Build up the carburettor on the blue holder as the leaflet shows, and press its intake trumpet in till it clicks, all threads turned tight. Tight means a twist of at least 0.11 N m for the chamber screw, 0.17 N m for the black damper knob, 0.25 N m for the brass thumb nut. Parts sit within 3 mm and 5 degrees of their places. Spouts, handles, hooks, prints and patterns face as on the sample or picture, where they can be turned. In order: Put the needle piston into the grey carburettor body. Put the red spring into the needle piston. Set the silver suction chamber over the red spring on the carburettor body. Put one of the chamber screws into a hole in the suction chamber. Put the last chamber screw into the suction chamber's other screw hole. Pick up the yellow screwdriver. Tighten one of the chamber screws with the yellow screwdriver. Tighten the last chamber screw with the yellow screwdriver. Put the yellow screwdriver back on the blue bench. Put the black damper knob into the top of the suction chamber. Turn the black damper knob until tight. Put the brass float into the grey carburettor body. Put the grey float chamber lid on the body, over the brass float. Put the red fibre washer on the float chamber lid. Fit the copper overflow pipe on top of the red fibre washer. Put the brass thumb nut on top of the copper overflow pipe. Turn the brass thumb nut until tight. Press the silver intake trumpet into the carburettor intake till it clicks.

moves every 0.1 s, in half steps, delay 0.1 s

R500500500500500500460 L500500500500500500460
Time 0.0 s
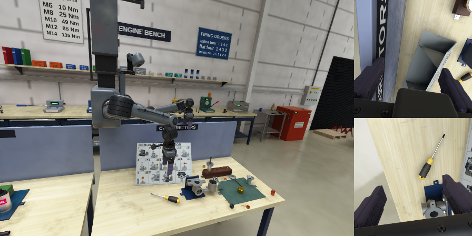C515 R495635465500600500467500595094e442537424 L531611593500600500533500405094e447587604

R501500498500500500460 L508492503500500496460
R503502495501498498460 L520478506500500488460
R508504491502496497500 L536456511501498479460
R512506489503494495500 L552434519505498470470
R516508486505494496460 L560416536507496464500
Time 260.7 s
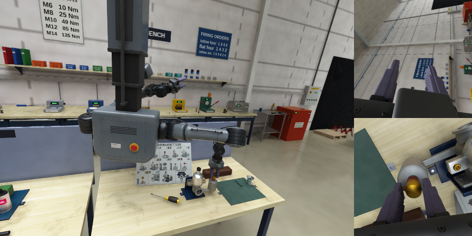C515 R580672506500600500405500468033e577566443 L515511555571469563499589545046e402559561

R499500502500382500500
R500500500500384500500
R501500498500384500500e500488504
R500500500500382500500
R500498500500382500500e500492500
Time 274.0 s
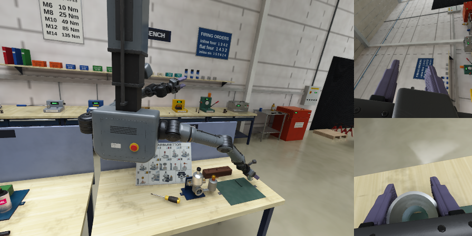C515 R678689546577559526532500405057e582598489 L515511555571469563499589545046e402559561

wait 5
B498502498
B491510492
B481520484
R495506492 B472530477
B465537471
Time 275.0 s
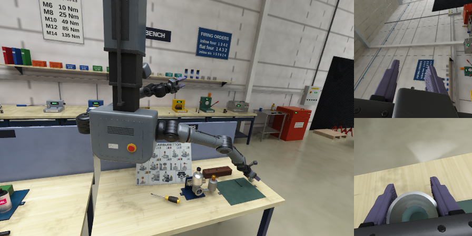C515 R675689533577559524529500404057e575598476 L512511547573469561501589545046e398559556

B461542467
B460543466
R498500499 B462542468
B466538471
B471531475
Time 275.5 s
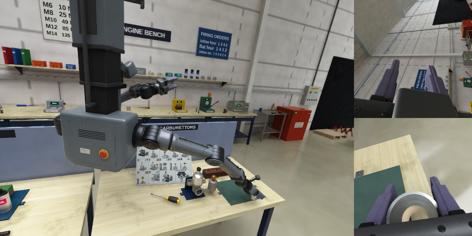C515 R656689483580559514517500402057e550598439 L496511518580469551506589544046e384559541

B479522482
B489512490
hold
hold
hold
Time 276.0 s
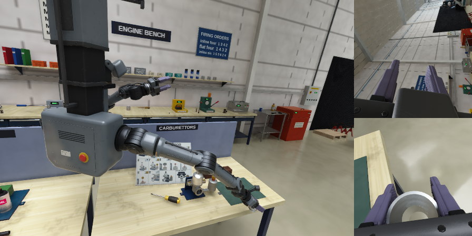C515 R648689465580559510513500401057e542598430 L489511508582469548508589544046e381559537

hold
hold
hold
hold
hold
R483500501509502501500
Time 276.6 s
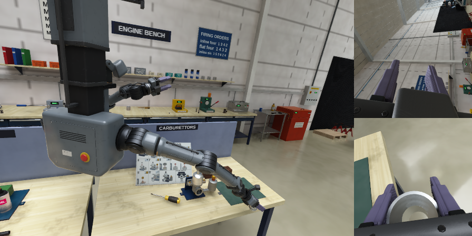C515 R648689466580559510513500401057e542598430 L490511508582469548508589544046e381559537

R463502505521502504500
R438504508535504508500
R415506510550506511500
R394506513559506516500
R382508514564506522500
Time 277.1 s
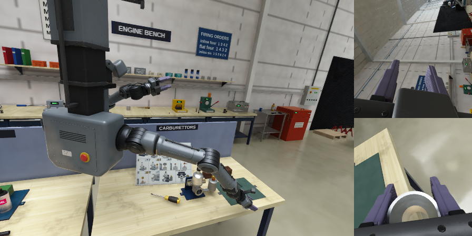C515 R632690468577558525507532405057e543587419 L490511508582469547508589544046e380559537

R377506514566506526500
R375508513567506529500
R375508513564504534500
R376506515562504537500
R377506514559502541500
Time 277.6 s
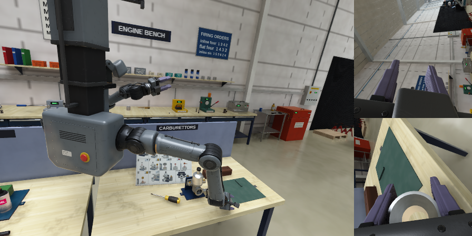C515 R598692472565552556486580441057e542583415 L490511508582469547508589544046e380559537

R377506514557502541500
R387506517551500540500
R404506524539498535500
R435504527525498523500
R464502527514498511500
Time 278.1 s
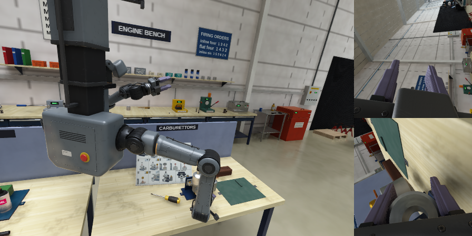C515 R569693477549542577455587480057e541592416 L490511508582469548508589544046e381559537

R485500516
hold
R500500500
hold
hold
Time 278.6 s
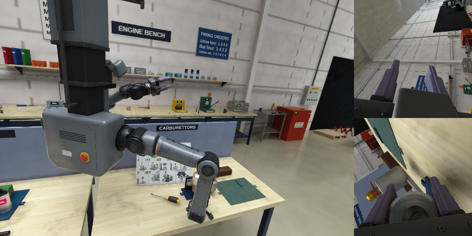C515 R566694480547540579453587484057e541593416 L490511508582469548508589544046e381559537

hold
R500498507500502500500
R497498515
R495500518
R495500518
R494500517
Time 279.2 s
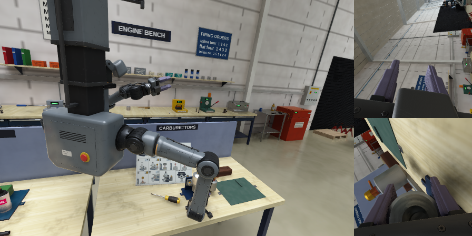C515 R565693483548540578453587484057e541594417 L490511508582469548508589544046e381559537

R494500517
R494498517
R491498525
R489498531
R488498537
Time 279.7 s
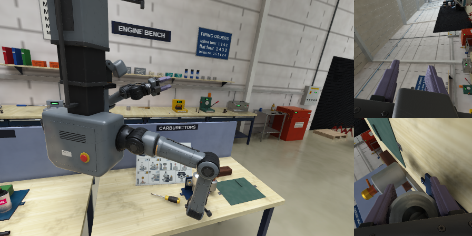C515 R564693484548541578453587483057e541594417 L490511507582469548508590544046e381559537

hold
R489498536
hold
hold
R495498523
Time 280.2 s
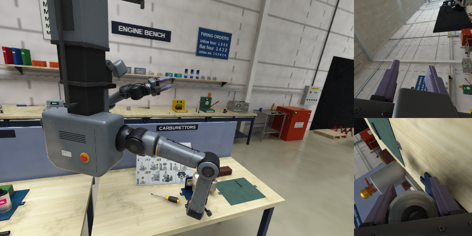C515 R564693485547541578454587483057e541594417 L490511507582469548508590544046e381559537

R499498513
R502498504
R505498496
R505498496
R506498494
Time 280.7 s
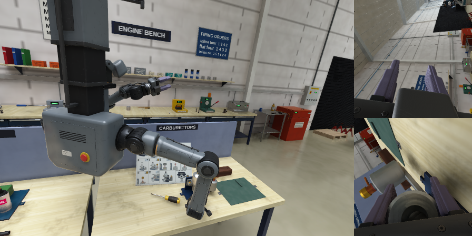C515 R564693485547541578453587483057e541593417 L489511509582469548508589544046e380559537

hold
hold
R504498498
R503498499502502501514
R503498499
R503498499
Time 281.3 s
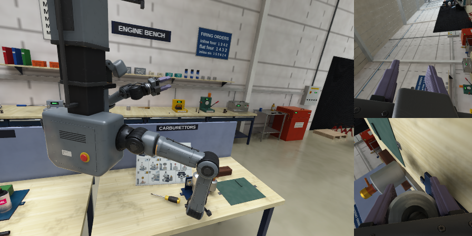C515 R564693485547541578453587483057e541593417 L490511508582469548508589544046e381559537

hold
hold
hold
R498500499
R491494487
R486488474
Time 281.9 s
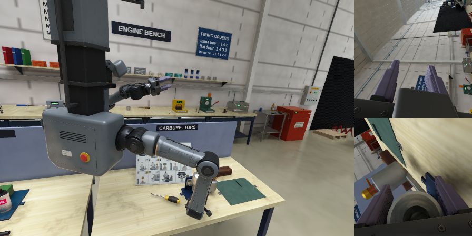C515 R564693485548540578453587484071e541593417 L490511508582469548508589544046e381559537

R478482460
R473476454
R470472450
R472468451
R474454455
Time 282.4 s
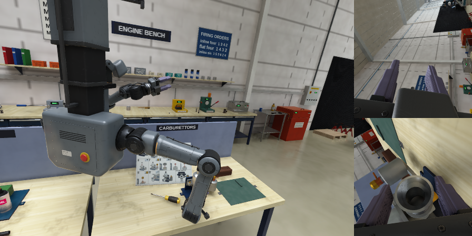C515 R557687473548541578453587484071e542587414 L490511508582469548508589544046e380559537

R477442462
R482450472
R489464481
R494482491
hold
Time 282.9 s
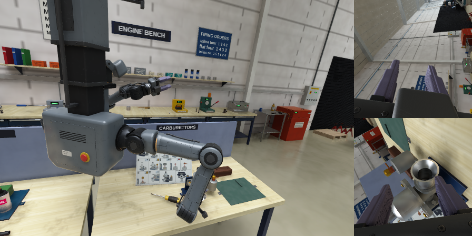C515 R552675464548541578453587484071e542578413 L490511508582469548508589544046e380559537

hold
R500500500
hold
hold
hold
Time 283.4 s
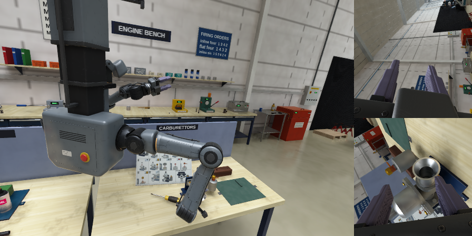C515 R552674464548540578453587484071e542578413 L490511508582469548508589544046e381559537

hold
hold
hold
hold
hold
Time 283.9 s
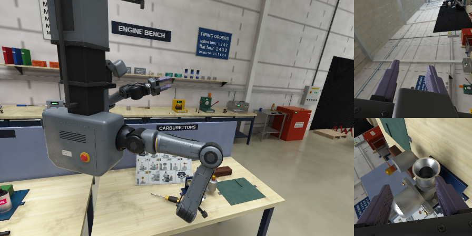C515 R552674464548540578453587484071e542578413 L490511508582469548508589544046e381559537

done
